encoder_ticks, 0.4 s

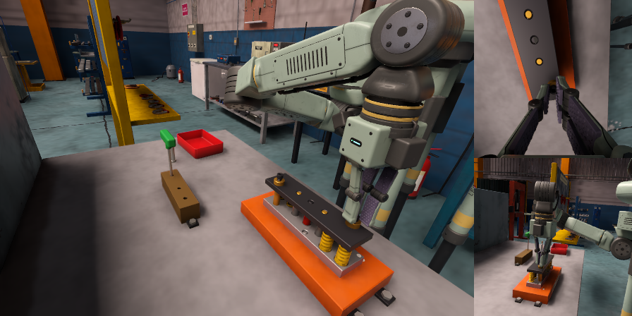R joints -21 104 -67 105 -70 107 -163, 332 432 133, 0 0 -100, -90 -43 0, 9. Torso joints 602. Base. Camera 497 738 364, 8 -89 -45, -99 -10 3
1803,3230,1282,3241,1251,3268,192,9,602,0,0,2048

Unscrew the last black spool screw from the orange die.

1813,3257,1263,3242,1270,3241,403,24,602,0,0,2048
